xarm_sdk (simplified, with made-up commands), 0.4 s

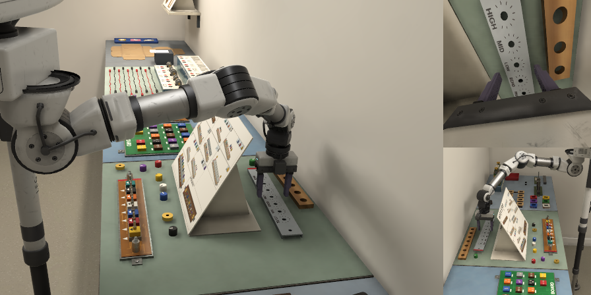R 695 450 34, -1 -1 -100, 98 21 -1, 69. Base. Camera 570 -756 670, -2 92 -39, 100 4 4
arm.set_servo_cartesian([695.1, 450.0, 34.4, -179.3, 0.5, 102.4])
arm.set_gripper_position(534)
base.move(0.0, 0.0, 0.0)

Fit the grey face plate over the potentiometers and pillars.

arm.set_servo_cartesian([694.3, 460.2, 15.9, -179.8, 0.4, 101.9])
base.move(-0.1, 0.0, 0.0)
